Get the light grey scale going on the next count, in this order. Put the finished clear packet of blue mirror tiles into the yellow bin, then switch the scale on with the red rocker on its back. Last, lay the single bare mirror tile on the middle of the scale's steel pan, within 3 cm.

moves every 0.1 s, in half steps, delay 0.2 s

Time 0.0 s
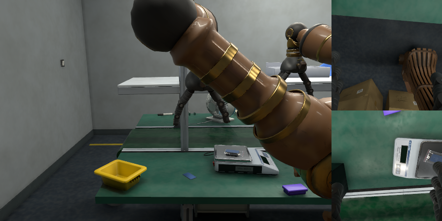C512 R623540499500600500400500504126t500425645i523574647m500574647r477574647e654508423 L524546433500600500600500496126t500576645i523426647m500426647r477426647e499486351

hold
R501498498 Li500498499r500498499
Li500490495r500490495
R500500500 Li500486493r500486493
Li500480489r500480489
Li500485491r500485491
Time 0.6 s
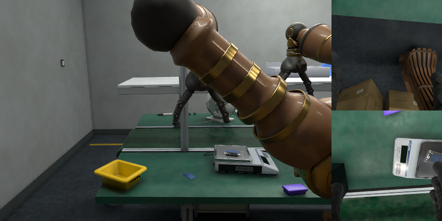C512 R623540499500600500400500504126t500425645i523574647m500574647r477574647e654508423 L524546433500600500600500496126t500576645i523418643m500426647r477418643e499486351

L501498498i500487491r500487491
Li500491493r500491493
hold
Li500497497r500497497
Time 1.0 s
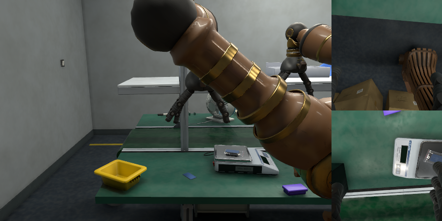C512 R623540499500600500400500504126t500425645i523574647m500574647r477574647e654509423 L524546433500600500600500496126t500576645i523401632m500426647r477401632e499486351

R500496500e500494500 L500496500
R500486500e500486500 L500486500i500499499r500499499e500488500
R501472498e500474500 L501474498i500497497r500498498e500474500
R501460498e501470503 L501460498e501464498
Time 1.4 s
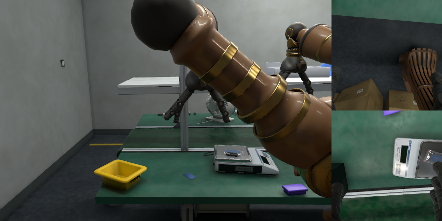C512 R623539499500600500400500504126t500425645i523574647m500574647r477574647e654507423 L524545433500600500600500496126t500576645i523400632m500426647r477400632e499485351

R500450500e501472507 L501450498r500497497e504454497
R500446500e501470507 L500446500e505450498
R500450500e501462503 L500450500i500498498r500496496e504452500
R500454500e500456500 L501454498e503454499
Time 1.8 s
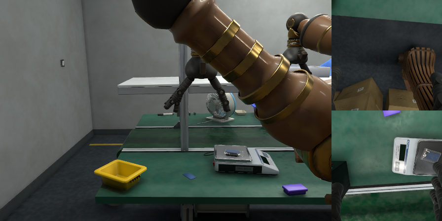C512 R623528499500600500400500504126t500425645i523574647m500574647r477574647e654500424 L524534433500600500600500496126t500576645i523400631m500426647r477400632e500475351

R500456500e501454498 L501456498i500496497e500458500
R500454500e500456500 L500456500e500456500
R500454500e500456500 L500454500i500497497e500456500
R500454500e500456500 L500454500i500499499e500456500
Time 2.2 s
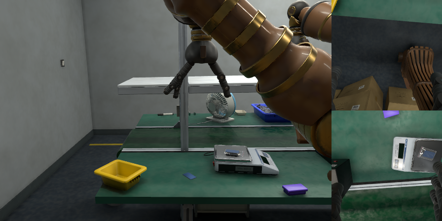C512 R623518499500600500400500504126t500425645i523574647m500574647r477574647e654491424 L524524433500600500600500496126t500576645i523398630m500426647r477400631e500465351

R500456500e500454500 L500456500e500458500
R500456500e500454500 L501456498e500458500
R500456500e500454500 L501456498e500458500
R500462500e500450496 L500462500e495462502
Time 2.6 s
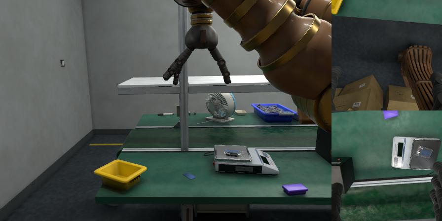C512 R623508499500600500400500504126t500425645i523574647m500574647r477574647e654480424 L524514433500600500600500496126t500576645i523397629m500426647r477400631e500455351

R500472500e500446491 L500474500e492474502
R500486500e499468493 L500488500e495486502
hold
hold
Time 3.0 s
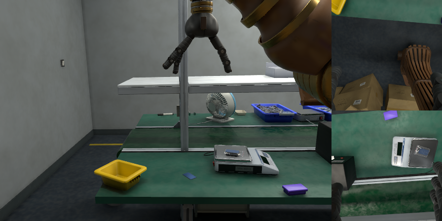C512 R623502499500600500400500504126t500425645i523574647m500574647r477574647e654471423 L524509433500600500600500496126t500576645i523397629m500426647r477400631e499449351

R500498500
hold
Lt500498500m500502500r500497498
L504502509501494494500t500490500m500510500
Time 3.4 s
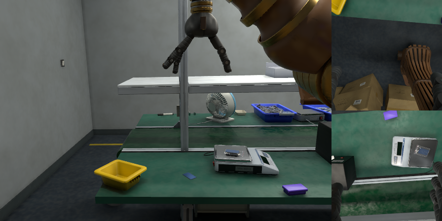C512 R623503499500600500400500504126t500425645i523574647m500574647r477574647e654471423 L524509433500600500600500496126t500576645i523397629m500426647r477400631e499449351

L510506528502486488500t500488500m500512500
L521516548505476478500t500489500m500511500
L534524567507468467500t500492499m500511499
L545536575506464453500t500493500m500511500
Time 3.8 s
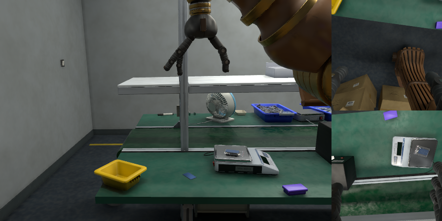C512 R623502499500600500400500504126t500425645i523574647m500574647r477574647e654471423 L527510439510600502599490506109t500564646i523397629m500438647r477398629e500448355

L555544578507460442500t500494500m500511500
L559544576507460438500t500493500m500512499
L558540569506460435500t500493499m500512495
L557536559505460434500t500492500m500511492
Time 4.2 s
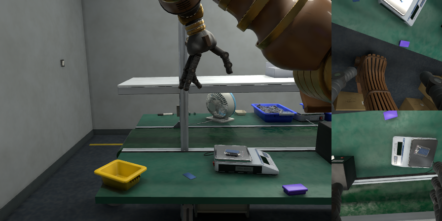C512 R623503499500600500400500504126t500425645i523574647m500574647r477574647e654471423 L540519456546588513582453532089t500557646i523397629m500451646r477397629e496454366

L551530553504460436500t500492499
L539522549502458435500t500491498
L532518545502456435500t500491495
L520516543500456438500t500491492
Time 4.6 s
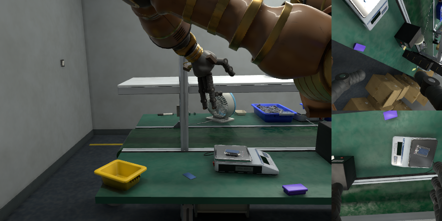C512 R623502499500600500400500504126t500425645i523574647m500574647r477574647e654471423 L551526469575557533537422551069t500549645i523397629m500462639r477397629e487472369

L512514541497454439500t500497501i500502501m500507498r500501501
L505512532496460450500t500503503i500501500m500500499r500499500
L500508521497470464500t500498497m500499500e487616479
L499506518498476471500t500493497i500501501m500505499r500502502e493586484
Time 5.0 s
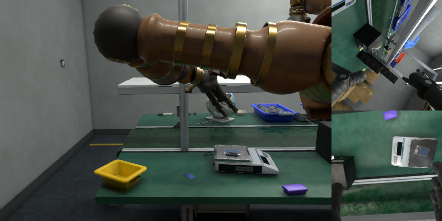C512 R623502499500600500400500504126t500425645i523574647m500574647r477574647e654471423 L554528478578525558484419556060t500543642i523399630m500466637r477397629e480496366

L497504517497478473500t500499497i500499500m500498501r500501501e498538495
L497508514495480477500t500499497i500500501e501510498
Re501496498 L496508511495482481500i500499499m500496501r500499499e500504500
L495508509494482483500e499502502
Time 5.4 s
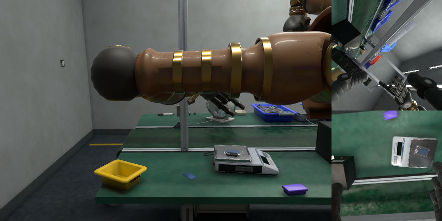C512 R623502499500600500400500504126t500425645i523574647m500574647r477574647e654472423 L553530482571511570459427554058t500540639i523397629m500464638r477398630e479508364

Re500498500 L494508506495484484500e499512497
L493510505495484484500i500496497e499536493
Re500502500 L493508508494484483500i500496496r500498498e502558488
L495506509494484483500
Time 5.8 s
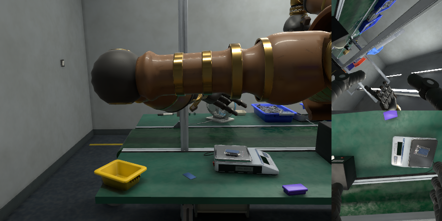C512 R623502499500600500400500504126t500425645i523574647m500574647r477574647e654470423 L551532484563506578443436551058t500538637i523400632m500463638r477399631e479512363

L495508509495486484500i500499499
L496512507494488485500
L496512507493486484500
L494510506493486484500
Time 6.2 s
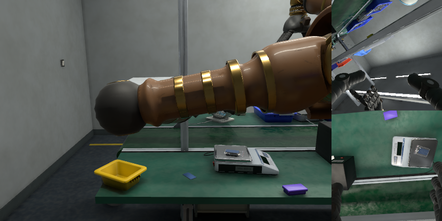C512 R623502499500600500400500504126t500425645i523574647m500574647r477574647e654471423 L550534486554503584430446547058t500539637i523397629m500463638r477399631e481525360

L494508506493486484500e509538496
Re500502500 L493510505493486484500e511534497
L491520509487476474500
L490536515477464462500
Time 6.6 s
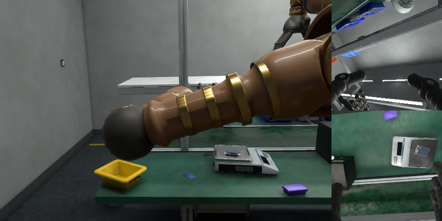C512 R623502499500600500400500504126t500425645i523574647m500574647r477574647e654470423 L548536488546502589420457542058t500539637i523397629m500463638r477399631e483535359

L492544518470462456500
L497548517467464457500
L504550518464466457500
L509552521462468456500
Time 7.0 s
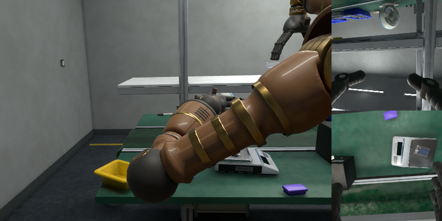C512 R623502499500600500400500504126t500425645i523574647m500574647r477574647e654470423 L546546492522512597403492523058t500539637i523397629m500463638r477399631e497561361

L514552524461470460500
L517554528458472461500
L522554530454472459500
L529556534450472458500
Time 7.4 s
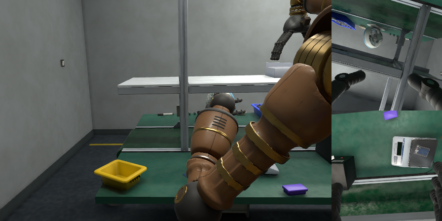C512 R623502499500600500400500504126t500425645i523574647m500574647r477574647e654470423 L549558497507536593404527497058t500539637i523397629m500463638r477399631e520580373

L537556536448472462500
L543554538444472465500
L548550538442470468500
L550546534442470472500
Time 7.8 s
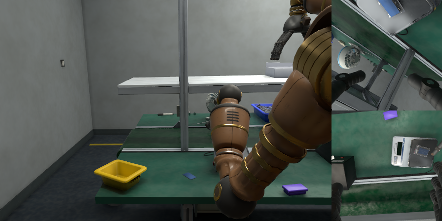C512 R623502499500600500400500504126t500425645i523574647m500574647r477574647e654470423 L556572505505568573419546463058t500539637i523397629m500463638r477399631e545582394

L550542530442468477500
L547536526441468483500
L541532521444468490500
L535528515449470497500
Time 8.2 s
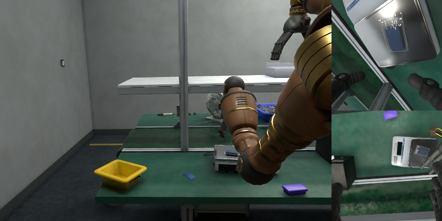C512 R623502499500600500400500504126t500425645i523574647m500574647r477574647e654470423 L568582511506593537440533427058t500539637i523397629m500463638r477399631e562570415

L526524507458474502500
L516518500469480503500
L509514496480486503500
L502508497487492502500
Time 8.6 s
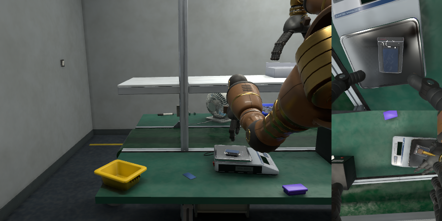C512 R623502499500600500400500504126t500425645i523574647m500574647r477574647e654470423 L574588513501600506457506410058t500539637i523397629m500463638r477399631e570556427

L501502498495496502500
hold
L500500500500500500500
hold
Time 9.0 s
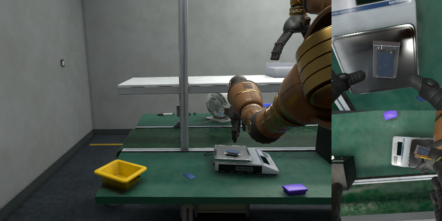C512 R623502499500600500400500504126t500425645i523574647m500574647r477574647e654470423 L574589512500600500461500408058t500539637i523397629m500463638r477399631e571553429

hold
L494514503
L486538508500498500500
L483554509
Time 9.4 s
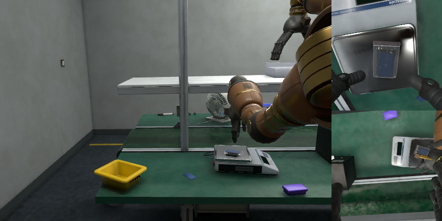C512 R623502499500600500400500504126t500425645i523574647m500574647r477574647e654470423 L573590512500600500461500408058t500539637i523397629m500463638r477399631e571553429

L484558507500498500500
L489550503
L495538502
L500522500
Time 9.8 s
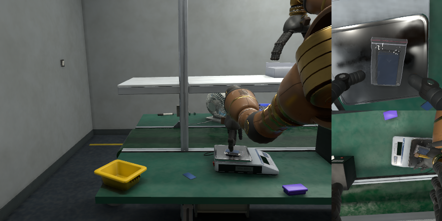C512 R623502499500600500400500504126t500425645i523574647m500574647r477574647e654470423 L570602514500600499462499407058t500539637i523397629m500463638r477399631e569553429

hold
hold
hold
L500504500t500500499m500501498r500498498
L502510501t500496493m500505493
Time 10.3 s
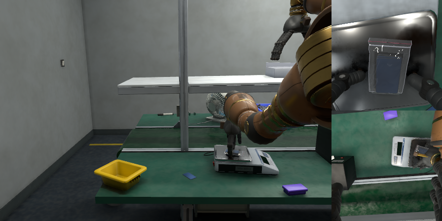C512 R623502499500600500400500504126t500425645i523574647m500574647r477574647e654470423 L570605514500600500462500408058t500539637i523397629m500463638r477399631e569553429

L502510501
L502510501t500496494m500504494r500498498
L500506500t500498497m500504498
Lm500504499
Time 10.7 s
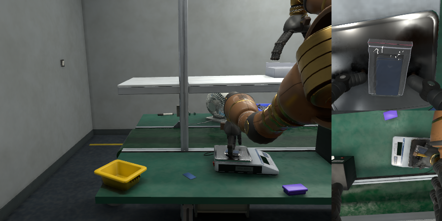C512 R623502499500600500400500504126t500425645i523574647m500574647r477574647e654470423 L570607514500600500462499408050t500535631i523397629m500468632r477400631e569553429

L500498500t500500504m500501500
L498496499t500500506i500505504m500503499r500501500
L499494497i500506505r500503502
L501494498t500497499i500506505m500505499r500504503
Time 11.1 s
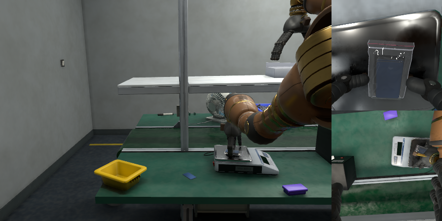C512 R623502499500600500400500504126t500425645i523574647m500574647r477574647e654470423 L571607514500600500462500408048t500535630i523397629m500469631r477400632e569553429

L500490500i500506505r500502501
L500484500t500496496i500506505
L500474500t500497497i500507505r500499499
L500468500i500504503m500504499
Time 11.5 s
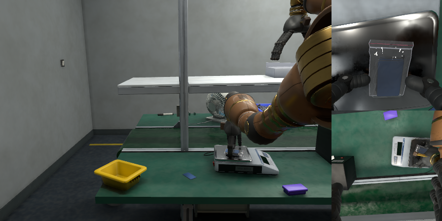C512 R623502499500600500400500504126t500425645i523574647m500574647r477574647e654470423 L570605514500600500462500408044t500534632i523405635m500472630r477408638e569553429

L500478500t500499498i500501501
Lt500496500i500488491m500504501r500487490
Lt500494500m500504501
Lt500494500m500504501
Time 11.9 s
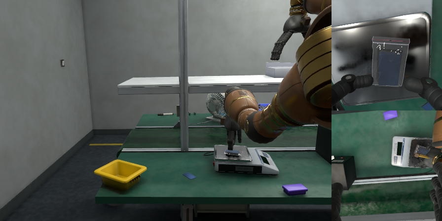C512 R623502499500600500400500504126t500425645i523574647m500574647r477574647e654470423 L570600514500600500462500408037t500531629i523408638m500476629r477410639e569552429

Lt500495500m500505500
Lt500496500m500505500
Lt500496500m500505500
Lt500496499m500505500
